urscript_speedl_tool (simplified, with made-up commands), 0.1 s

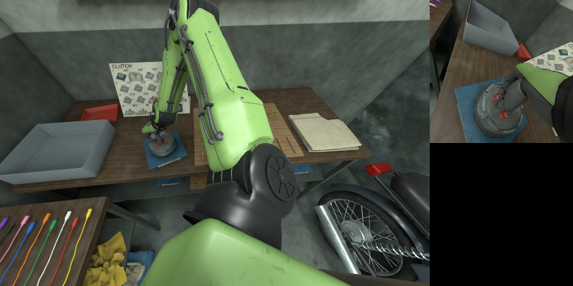R -277 535 419, 1 100 -1, -91 1 41, 8, tips 15 29 124, 16 61 126, 7 44 68, -10 41 60. Base. Head -66 52. Camera 625, 0 79 61, 100 0 0

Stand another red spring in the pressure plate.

speedl(in_tool([0.000, 0.000, 0.000, 0.00, 0.00, 0.00]), a=5)
rq_move(220)
set_thumb([0.000, 0.000, 0.000])
set_index([0.000, 0.000, 0.000])
set_middle([0.000, 0.000, 0.000])
set_ring([0.000, 0.000, 0.000])
set_base([0.000, 0.000, 0.00])
set_head([0.00, 0.00])
